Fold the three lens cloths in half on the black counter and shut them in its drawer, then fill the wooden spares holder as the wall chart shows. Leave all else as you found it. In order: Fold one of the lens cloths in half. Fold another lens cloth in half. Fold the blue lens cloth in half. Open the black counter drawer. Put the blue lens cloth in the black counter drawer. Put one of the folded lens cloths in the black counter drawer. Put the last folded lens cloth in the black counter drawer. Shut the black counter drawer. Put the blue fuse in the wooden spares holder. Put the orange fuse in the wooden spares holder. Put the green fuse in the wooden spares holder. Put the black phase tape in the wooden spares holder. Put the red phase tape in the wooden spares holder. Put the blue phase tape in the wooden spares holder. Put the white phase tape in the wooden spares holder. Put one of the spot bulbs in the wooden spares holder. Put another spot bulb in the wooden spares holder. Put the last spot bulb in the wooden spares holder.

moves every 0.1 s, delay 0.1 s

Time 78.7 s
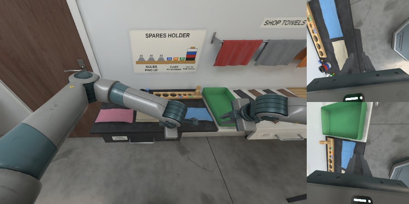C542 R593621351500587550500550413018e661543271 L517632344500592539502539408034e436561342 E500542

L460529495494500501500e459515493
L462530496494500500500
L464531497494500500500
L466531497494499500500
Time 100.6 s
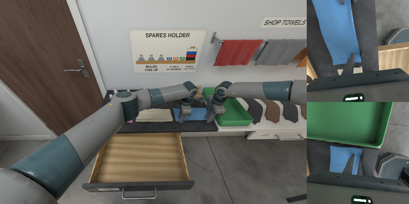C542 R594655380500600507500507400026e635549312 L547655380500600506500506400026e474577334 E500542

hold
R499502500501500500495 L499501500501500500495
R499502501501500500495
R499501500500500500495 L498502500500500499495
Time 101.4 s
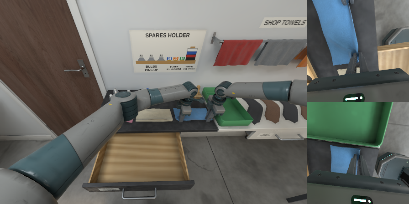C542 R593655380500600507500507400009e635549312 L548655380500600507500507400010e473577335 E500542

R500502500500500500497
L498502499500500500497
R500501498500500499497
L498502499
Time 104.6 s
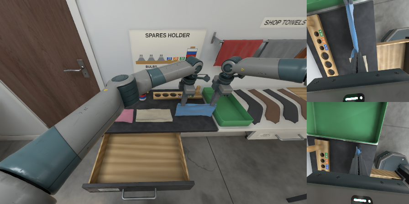C542 R593625386500600507500507400002e635536310 L547625386501600507500507400002e474561336 E500542

hold
hold
hold
hold
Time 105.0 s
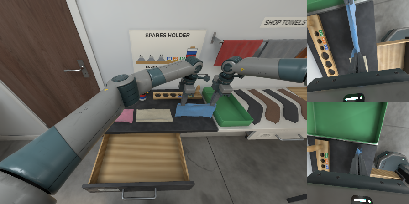C542 R593625386500600507500507400002e635536310 L547625386500600507500507400002e474560336 E500542

hold
hold
hold
hold
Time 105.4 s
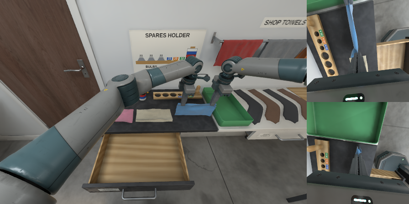C542 R593625386500600507500507400002e635536310 L547625386500600507500507400002e474560336 E500542

hold
hold
hold
hold
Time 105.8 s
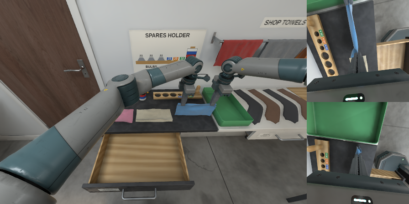C542 R593625386500600507500507400002e635536310 L547625386500600507500507400002e474560336 E500542

hold
hold
hold
hold
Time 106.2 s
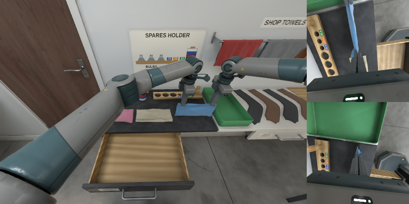C542 R593625386500600507500507400002e635536310 L547625386500600507500507400002e474560336 E500542

hold
hold
hold
hold
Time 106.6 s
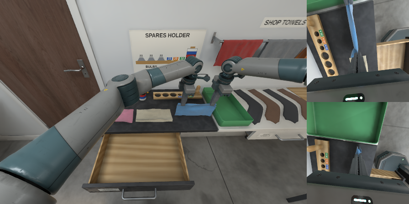C542 R593625386500600507500507400002e635536310 L547625386500600507500507400002e474560336 E500542

hold
R499498498 L497499498
R497498497 L495499497
R494498495 L492499495e495498502
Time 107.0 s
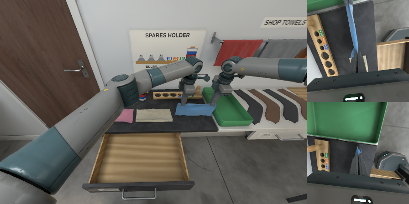C542 R593625386500600507500507400002e635536310 L547625386500600507500507400002e474560336 E500542

R491498493 L489498492
R487497491 L486497490499500501500
R483497488 L483497487
R479496486 L479497485
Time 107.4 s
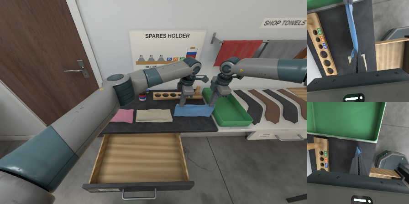C542 R590625384500600507500507400002e635535310 L544625384500600507500507400002e470561338 E500542

R476496484499501500500 L476497483
R473496483 L473497482
R470496482499500500500 L471497481
R469496482 L470497481
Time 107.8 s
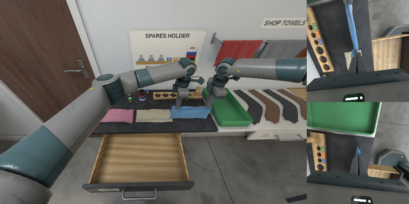C542 R582624379500600506499506400002e634534311 L537624379500600507500507400002e460562340 E500542

R469497482e489494508 L470497481498500500500
R469498482499500500500 L469498481e469502503
R468498483 L469498482
R467499483 L469498483
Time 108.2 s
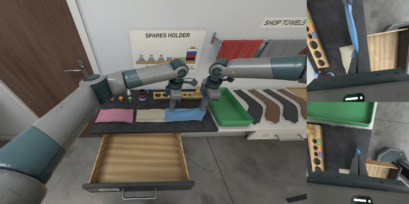C542 R572623374500600506500506400002e631531313 L527623373500600505500505400002e448563341 E500542

R467499484499500500500 L469499483499499501500
R468499484 L469500483498499501500
R468499484 L469500484
R468500484499499500500 L468500484
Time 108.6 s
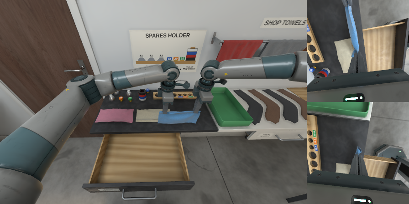C542 R561623368501600505500505400002e627530316 L517623367499600505501505400002e437564341 E500542

R467500485 L468499484499500500500
R467500485 L468499485
R467500485499500501500e478498514 L468500485
R467501485 L467501485498500500500
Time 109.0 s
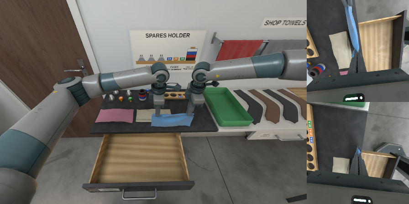C542 R551624364501600504500504400002e621530320 L506623362500600504501504400002e426565340 E500542

R467501486499500501500 L467501485
R467501486 L467501486
R467501486499500500500 L467501486
R466501487499499500500 L466501486499499500500e467500490
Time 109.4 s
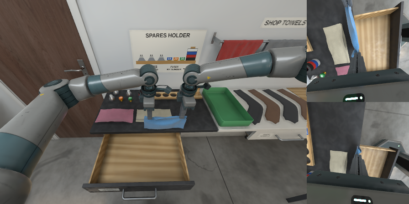C542 R540624359500600503500503400002e614529325 L495624358500600503501503400002e415566338 E500542

R466502487 L466502486
R466502487499500500500 L466502487
R466502488499500500500e471499513 L466503488499500500500
R466503488 L466502488
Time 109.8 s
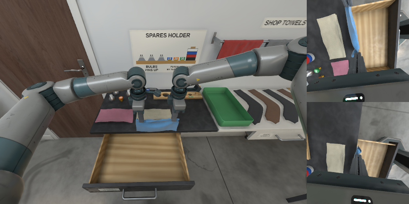C542 R528625355500600502501502400002e606529329 L484625354500600502502502400002e403566334 E500542

R467503489 L466503488498500501500
R468504489 L467503489
R470503490499500501500 L469503490
R473504491 L472503491
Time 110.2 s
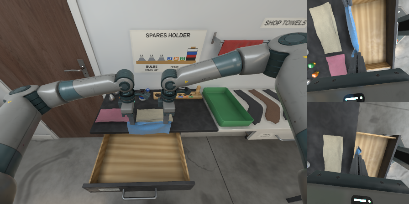C542 R517626352500600501501501400002e596528334 L473626350499600501501501400002e393567329 E500542

R476503493 L476503492499499500500
R480502494 L480502494
R484501495 L484501495
R490501496 L489500496
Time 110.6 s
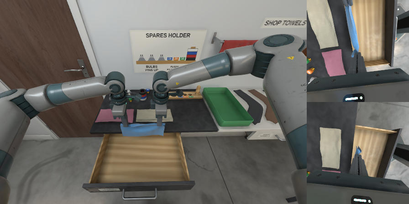C542 R509628350500600500501500400002e588530336 L464627348500600500502500400002e385568324 E500542

R494501497500499500500 L493500497
hold
hold
R500499499
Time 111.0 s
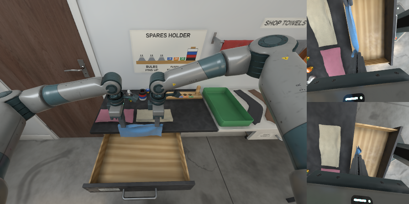C542 R507628349500600500502500400002e586530337 L462627347500600500502500400002e382568322 E500542

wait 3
R501499499 L501499499
R502500499 L502499499
R503500499
hold
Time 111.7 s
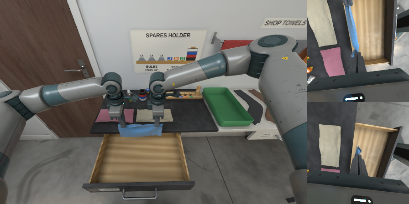C542 R507628349500600500502500400002e585530337 L462627347499600500502500400002e382568323 E500542

hold
L501499499
hold
hold
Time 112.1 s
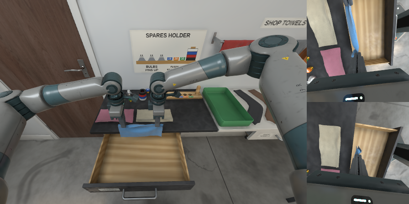C542 R507628349500600500502500400002e586531337 L462628347499600500502500400002e382568323 E500542

hold
hold
hold
R500500499 L501500499
R500501499 L501502499
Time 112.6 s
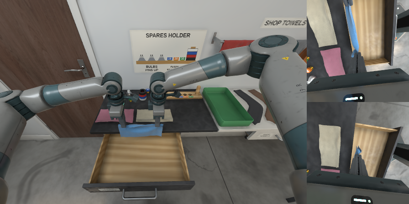C542 R507628349500600500502500400002e586531337 L462628348499600500502500400002e382568323 E500542

R500504499 L500504499
R501507499 L500507499
R501510499 L500510499
R501513498 L500513499
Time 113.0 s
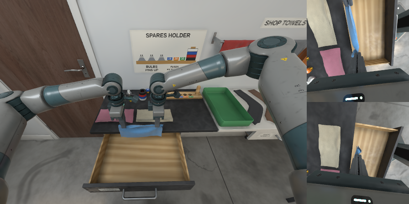C542 R507630349500600500502500400002e586531337 L462629348499600500502500400002e382569323 E500542

R501516498 L500517499
R501518499e494511503 L500519499
R501520499 L501522499
R501522498 L501523499
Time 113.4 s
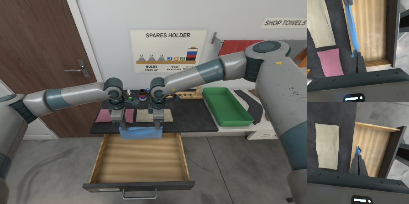C542 R507635349500600500502500400002e585535338 L462635348499600499502499400002e382572322 E500542

R501523498500500499500 L501523499501501499500
R501523498 L500523499
R501523498 L500523499
R501522499 L500523499500500500500
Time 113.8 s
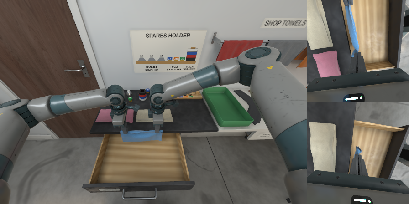C542 R507643349501600500502500400002e583540339 L462643348500600500502500400002e382576320 E500542

R501522498 L501522499
R502522498 L501522499
R502521497 L501521499
R501521497501501500500 L500521498501500500500
